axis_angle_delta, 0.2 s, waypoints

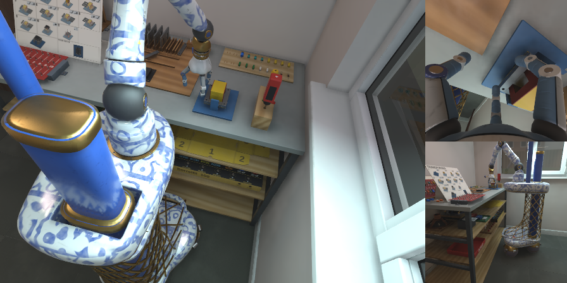R 442 -112 924, 1 0 -100, 0 -100 0, 84, tips 0 -57 147, 40 23 146, -40 23 147. Base. Camera -395 -291 1628, 62 6 -78, 22 -97 10

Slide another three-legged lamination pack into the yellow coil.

position: 1.6 1.2 1.4; rotation: 0.16 -0.94 -0.30 1.5; gripper: 6.2; thumb: 0.0 1.1 0.0; index: -1.0 -0.6 0.0; middle: 1.1 -0.6 0.0
base: 0.0 0.0 0.0
